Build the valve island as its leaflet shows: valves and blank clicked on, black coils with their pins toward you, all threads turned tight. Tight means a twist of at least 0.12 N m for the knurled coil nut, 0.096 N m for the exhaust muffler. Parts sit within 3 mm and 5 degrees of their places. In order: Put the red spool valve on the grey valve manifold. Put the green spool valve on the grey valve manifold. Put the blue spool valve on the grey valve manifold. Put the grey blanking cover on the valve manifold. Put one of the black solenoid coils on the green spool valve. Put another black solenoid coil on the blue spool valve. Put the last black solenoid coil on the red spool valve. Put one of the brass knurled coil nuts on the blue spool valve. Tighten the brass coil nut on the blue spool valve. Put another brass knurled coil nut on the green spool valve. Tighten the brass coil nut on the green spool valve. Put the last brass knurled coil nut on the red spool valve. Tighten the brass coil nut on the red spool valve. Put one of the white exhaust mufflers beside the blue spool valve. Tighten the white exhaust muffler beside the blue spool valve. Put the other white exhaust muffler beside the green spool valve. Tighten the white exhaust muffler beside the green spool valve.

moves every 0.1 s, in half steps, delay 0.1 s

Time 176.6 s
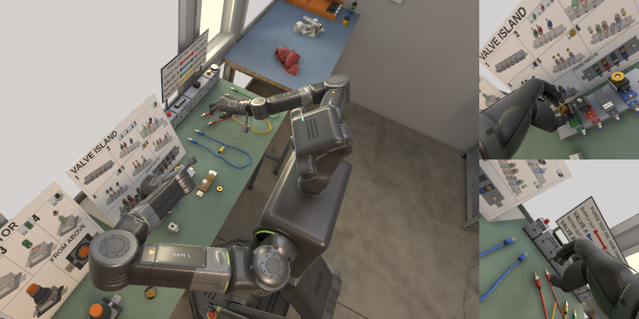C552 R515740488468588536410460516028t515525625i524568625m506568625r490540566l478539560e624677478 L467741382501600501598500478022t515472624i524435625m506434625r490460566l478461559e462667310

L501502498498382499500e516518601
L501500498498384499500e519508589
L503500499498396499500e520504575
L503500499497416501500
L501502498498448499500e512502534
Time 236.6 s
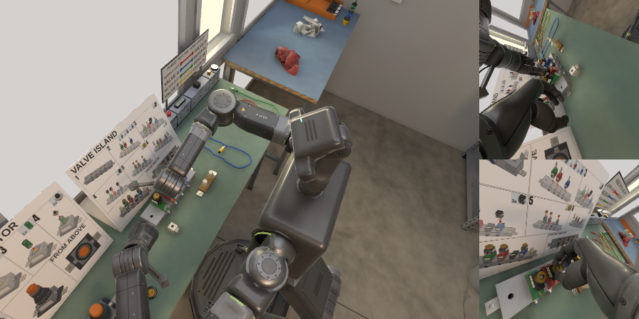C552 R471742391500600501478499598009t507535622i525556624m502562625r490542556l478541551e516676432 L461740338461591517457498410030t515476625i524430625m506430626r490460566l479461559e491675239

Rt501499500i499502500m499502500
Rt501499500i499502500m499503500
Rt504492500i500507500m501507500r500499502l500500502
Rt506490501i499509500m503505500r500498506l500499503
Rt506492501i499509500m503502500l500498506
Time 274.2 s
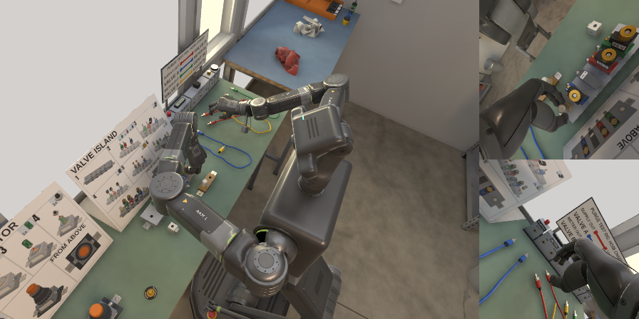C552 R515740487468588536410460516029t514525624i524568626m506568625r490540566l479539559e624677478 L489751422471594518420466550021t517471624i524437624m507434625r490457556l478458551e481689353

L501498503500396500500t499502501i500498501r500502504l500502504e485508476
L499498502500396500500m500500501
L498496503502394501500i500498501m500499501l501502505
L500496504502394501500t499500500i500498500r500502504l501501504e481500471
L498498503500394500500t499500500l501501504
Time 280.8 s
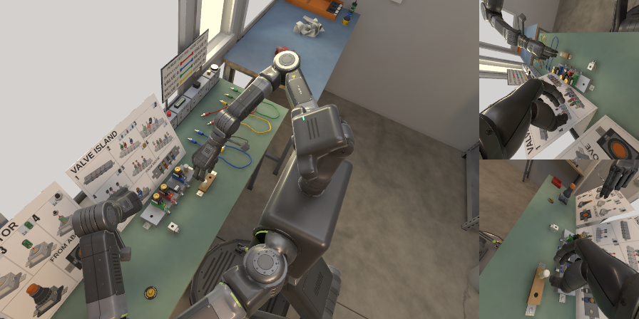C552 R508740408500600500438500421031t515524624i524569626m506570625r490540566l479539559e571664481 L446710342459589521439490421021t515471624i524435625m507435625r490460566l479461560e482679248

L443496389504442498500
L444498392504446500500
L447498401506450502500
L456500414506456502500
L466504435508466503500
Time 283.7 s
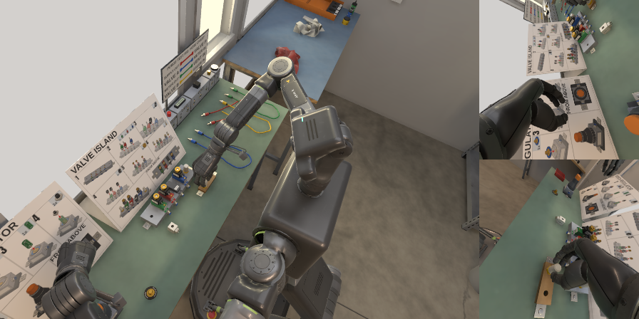C552 R509754409500600500437500422014t515533625i524562626m506561626r490540566l479539559e568671481 L429712310452588503491499400021t515471624i524435625m507435625r490460566l479461560e502675231

Rt500504499i499497499m500498499 L502498501
Rt501512496i498495498m500494498r500501498l500500498
Rt501515494i498494497m500494497r500500497
Rt501514495l501500497
R501498503t501515495i499491497m500492496r500500497
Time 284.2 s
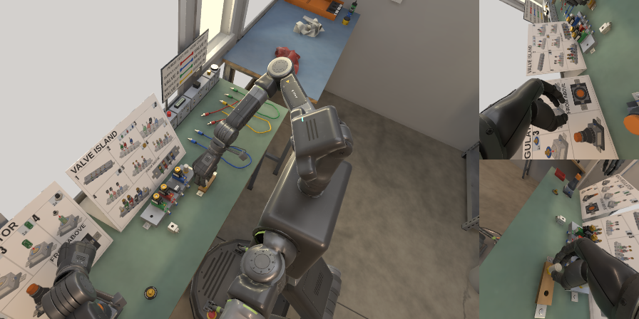C552 R509754409500600500437500422011t515534624i524561625m506560625r491540563l479539557e568671481 L429712310452588503491499400021t515471624i524435625m507435625r490460566l479461560e502675231

Rm500492497r500500497l501501498
Rl500500498
Rr499500497l500500498
hold
R502492501r500501497l500501498
R502482501
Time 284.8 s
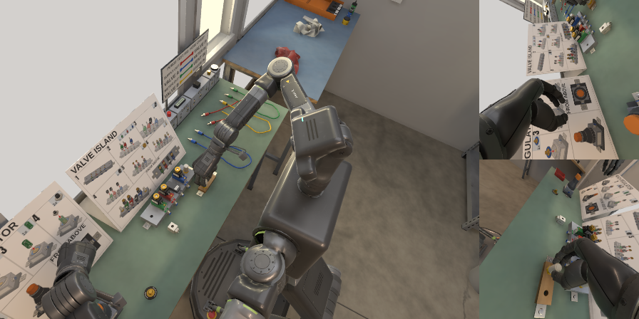C552 R508754409500600500437500422011t515534624i524560625m507560625r490540559l479540554e569670481 L429712310452588503491499400021t515471624i524435625m507435625r490460566l479461560e502675231

R500468500
R498460499r499501499l500501498
R496450495499498502500
R491442492
R480432483500496512500r500501499e500468496
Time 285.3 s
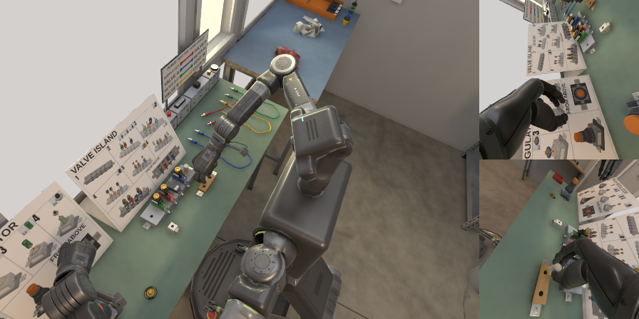C552 R507743408499600500438499422011t515534624i524560625m507560625r490542557l478541551e570666481 L429712310452588503491499400021t515471624i524435625m507435625r490460566l479461560e502675231

R467424469498494525500e494468494
R456430457496492543500e496500500 Le502500501
R448446447495490556500e495558504
R443464441495488559500t502516494m499492496r500501500e483592504
R428478434498488544500t502519494i498490497m499490496
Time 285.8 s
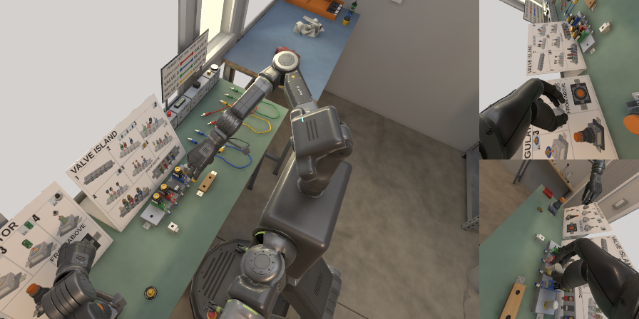C552 R496729398469595497447479418011t515534624i524560625m507559625r490542556l478541551e568671481 L429712309452588503491499400021t515471624i524435625m507435625r490460566l479461560e502675231

R417488430501488520500t502521492m499489495
R414496430505488492500i498489496
R420502436509490472500
R426508445509492460500t502520493e386432412
R435516453508494455500e402482415
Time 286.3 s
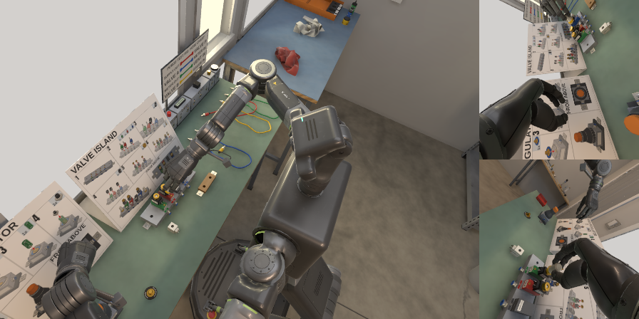C552 R476728382468595497455482412010t516535624i525560625m506559625r490543556l478541551e540665466 L428712310452588503491498400021t515471624i524435625m507435625r490460566l479461560e502675231

R445522457506492454500
R456536462503492462500
R464552467502494475500
R478560479500496488500
R489556488
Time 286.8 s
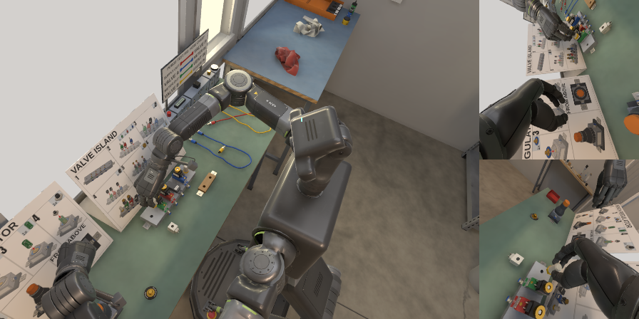C552 R464737372500600500458500409010t516535624i525560625m506559625r490543556l478541551e525674449 L428712310452588503491498400021t515471624i524435625m507435625r490460566l479461560e502675231

R498546496
R502536501t501514496i498493498m500493497r500500499e495514492
R502522504e498504496
Rt501514495e498500496
hold
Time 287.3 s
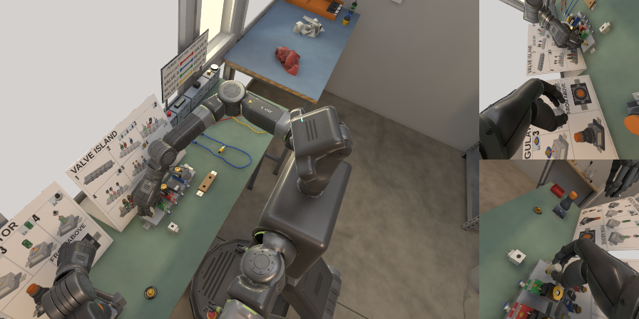C552 R463747371500600500458500409010t516534624i524560626m506559625r490543556l478541551e524679448 L429712310452588503491498400021t515471624i524435625m507435625r490460566l479461560e502675231

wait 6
R503496499
hold
hold
hold
R502504501498500499500
R502510501
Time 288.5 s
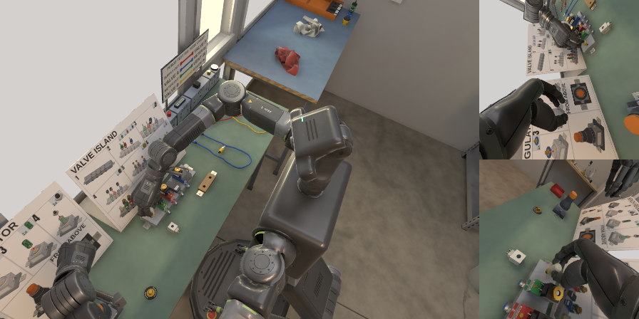C552 R464747371500600500458500409010t516534624i524560626m506559625r490543556l478541551e524679448 L429712310452588503491499400021t515471624i524435625m507435625r490460566l479461560e502675231

R502514501498500499500
R502512501
hold
hold
Rt501517494i498491497m500492496
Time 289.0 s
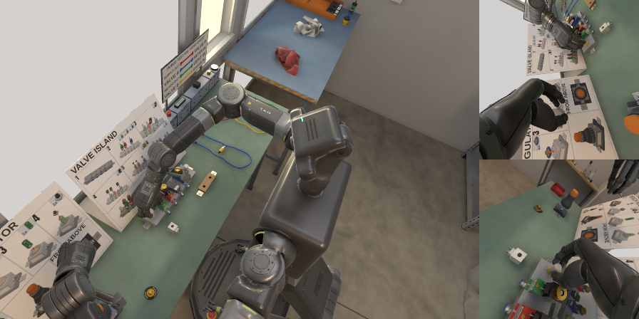C552 R463750371500600499458499409011t515534624i524560625m506559625r490543556l478541551e524681448 L428712310452588503491499400021t515471624i524435625m507435625r490460566l479461560e502675231

Rt501515495i498492497
hold
Rm499493497
hold
R503498502500512500500
R502498501500534500500
R502498501500552500500
R503500502500556500500e496454495
R503500502500556500500e502494504
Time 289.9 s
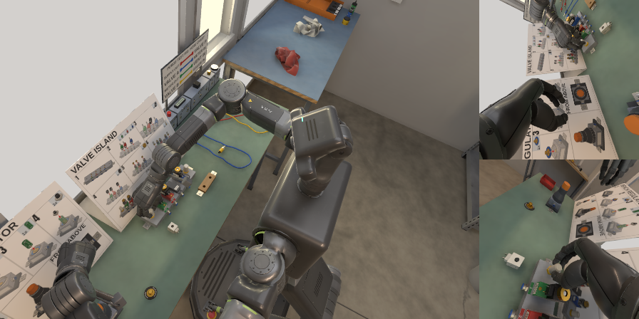C552 R464750371500600499437499422010t515534624i524560625m505559625r490543556l478541551e523673447 L429712310452588503491499400021t515471624i524435625m507435625r490460566l479461560e502675231

R504500500500558500500e506540509
R504500500500572500500t502517494i498491497m500491496e508584505
R503500502500592500500t503520493i498490497m500490496e500594488
R503500502499606502500t503521492m500489495
R502500501500610500500t503520493i498489496
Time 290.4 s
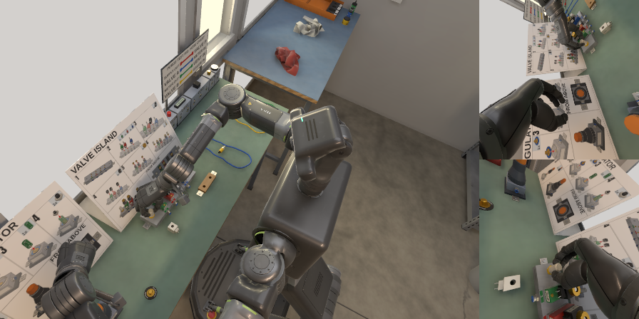C552 R464750371499600499402499482010t515535624i524560626m506559625r490543556l478541551e524688446 L429712310452588503491498400021t515471624i524435625m507435625r490460566l479461560e501675231

R502498501500598500500e468528432
R502498501502578501500m500490495
R503496502502548501500
R503492502501522498500
hold
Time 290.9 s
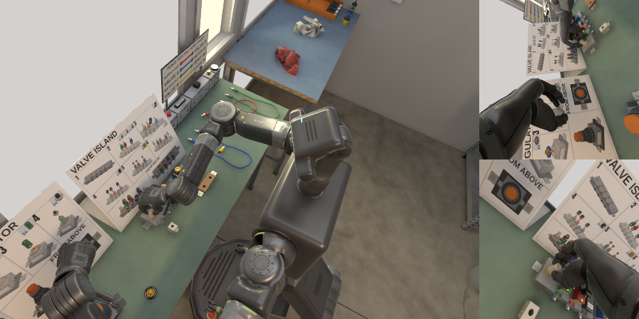C552 R464750370498600499407498537010t515534624i524560625m506559625r490543556l478541551e519693435 L428712309452588503491499400021t515471624i524435625m507435625r490460566l479461560e502675231

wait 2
Rt501514496i498493498m500493497
Rt500503499i500498499m500498499
R502492501t500499500i500501500m500501500
Rt500499500i500501500m500501500
Rt500499500i500502500m500502500
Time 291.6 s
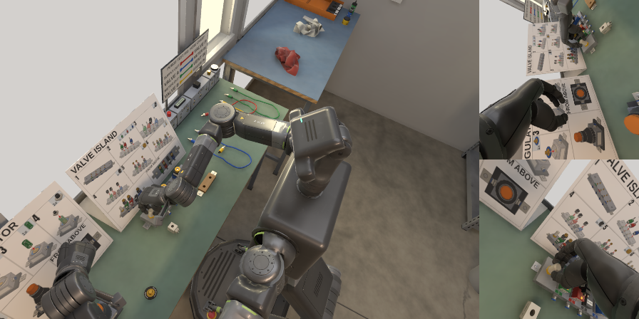C552 R464749371499600500408499538013t515532625i525561626m506560625r490543556l478541551e519693435 L429712310452588503491499400021t515471624i524435625m507435625r490460566l479461560e501675231

Rt500498500i500502500m500503500
Rt500497500i500504500m500504500
Ri500503500
Ri499502500r500498504l500499504
Rl500499503
